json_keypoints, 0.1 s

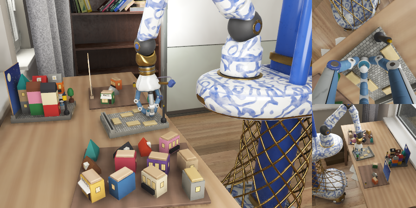R 376 -82 41, -6 -1 -100, 90 43 -6, 26, tips 0 -21 147, 18 11 146, -18 10 146. Base. Camera 617 835 447, -26 -89 -37, -96 28 -1
{"arm": {"points": [383.7, -80.7, 161.1, 355.8, -91.4, 42.6, 397.2, -71.6, 40.0], "thumb": [0.0, -20.8, 146.6], "index": [18.2, 10.5, 146.0], "middle": [-18.2, 10.4, 146.0]}, "base": [0.0, 0.0, 0.000]}

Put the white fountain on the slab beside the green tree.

{"arm": {"points": [383.8, -80.6, 159.6, 362.7, -88.1, 40.7, 390.8, -74.7, 39.0], "thumb": [0.0, -16.2, 145.0], "index": [12.8, 6.9, 144.1], "middle": [-14.0, 8.4, 144.7]}, "base": [0.2, 0.0, 0.000]}
